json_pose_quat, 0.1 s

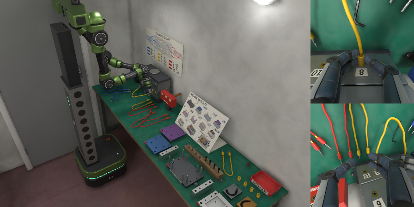R 467 -237 961, 8 25 -96, 1 97 25, 28, tips 0 -23 146, 12 22 146, -12 22 147. L 547 -15 901, 15 -1 -99, 13 99 1, 7, tips 0 11 144, 12 -13 147, -12 -14 147. Base. Camera -478 -1852 2150, 44 69 -57, 84 -54 -1
{"right": {"position": [0.467, -0.237, 0.961], "rotation": [0.041, 0.010, 0.991, 0.128], "gripper": 0.028, "thumb": [0.000, -0.023, 0.146], "index": [0.012, 0.022, 0.146], "middle": [-0.012, 0.022, 0.147]}, "left": {"position": [0.547, -0.015, 0.901], "rotation": [0.076, 0.066, 0.995, 0.000], "gripper": 0.007, "thumb": [0.000, 0.011, 0.144], "index": [0.012, -0.013, 0.147], "middle": [-0.012, -0.014, 0.147]}, "base": [0.000, 0.000, 0.000]}

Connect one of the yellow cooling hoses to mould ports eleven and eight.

{"right": {"position": [0.455, -0.221, 0.956], "rotation": [0.047, 0.031, 0.989, 0.135], "thumb": [0.000, -0.024, 0.146]}, "left": {"position": [0.545, -0.015, 0.900], "rotation": [0.073, 0.066, 0.995, 0.001], "gripper": 0.000, "thumb": [0.000, -0.011, 0.132], "index": [0.012, 0.006, 0.138], "middle": [-0.012, 0.007, 0.137]}}
